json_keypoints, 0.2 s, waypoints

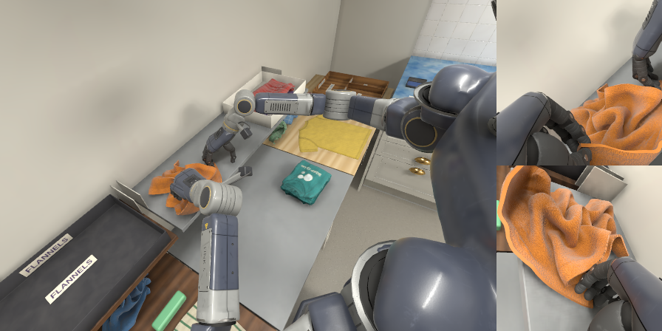R 626 -98 368, -1 -3 -100, 66 75 -3, 59, tips 15 10 124, 21 84 125, 4 84 125, -13 84 122, -28 86 110. L 570 94 442, 36 -9 -93, -90 24 -37, 0, tips 16 -42 123, 21 -56 125, 4 -57 125, -13 -51 122, -28 -53 109. Base. Camera 169 352 978, 43 -56 -71, -84 -54 -8
{"right": {"points": [627.5, -94.3, 488.0, 599.8, -127.4, 369.3, 651.6, -67.7, 366.9], "thumb": [15.3, 10.1, 124.2], "index": [21.1, 84.3, 125.4], "middle": [3.8, 84.3, 125.1], "ring": [-12.7, 83.6, 121.5], "little": [-27.6, 85.7, 109.6]}, "left": {"points": [526.4, 104.8, 553.8, 560.5, 96.0, 438.7, 578.5, 91.3, 446.1], "thumb": [16.0, -41.6, 122.7], "index": [20.6, -56.0, 125.3], "middle": [4.4, -56.8, 125.1], "ring": [-12.8, -50.7, 121.6], "little": [-27.7, -52.6, 109.4]}, "base": [0.0, 0.0, 0.000]}

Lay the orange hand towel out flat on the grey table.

{"right": {"points": [605.3, -109.9, 483.1, 574.9, -136.2, 363.5, 634.4, -85.9, 362.7], "thumb": [15.5, 9.9, 124.2], "index": [21.1, 82.3, 125.4], "middle": [3.8, 83.6, 125.5], "ring": [-12.6, 82.3, 121.6], "little": [-27.5, 85.6, 109.6]}, "left": {"points": [525.9, 103.9, 554.2, 560.1, 95.2, 439.1, 578.0, 90.5, 446.5], "thumb": [16.8, -50.0, 119.5], "index": [20.5, -48.5, 122.7], "middle": [3.8, -53.6, 123.9], "ring": [-12.8, -51.1, 121.6], "little": [-27.6, -53.4, 109.4]}, "base": [-0.6, -0.4, 0.000]}
